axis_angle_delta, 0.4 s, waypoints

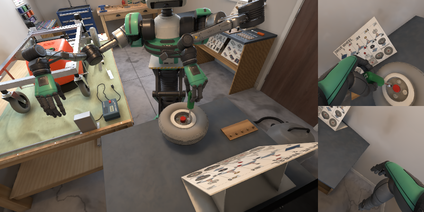R 584 -436 281, 0 0 -100, 89 46 0, 95, tips 15 -8 124, 21 102 126, 4 102 125, -12 103 122, -27 100 104. L 514 118 266, 0 -1 -100, -89 -45 0, 23, tips 14 -28 124, 23 -65 125, 6 -67 125, -10 -43 56, -22 -42 51. Base. Camera 1016 49 690, -72 -11 -69, -8 99 -7

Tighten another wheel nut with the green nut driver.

right position: 0.0 0.0 0.0; gripper: 9.5; thumb: 0.0 -0.1 0.0; index: 0.0 0.1 -0.1; middle: 0.0 0.0 0.0; little: 0.0 0.1 -0.1
left position: 0.0 0.0 -0.1; rotation: 0.00 -0.03 -1.00 8.0; gripper: 0.8; thumb: 0.0 -1.5 -0.4; index: 0.0 0.6 -0.2; middle: 0.1 0.9 -0.3; ring: 0.0 0.0 0.0; little: 0.0 0.0 0.0
base: 0.0 0.0 0.0
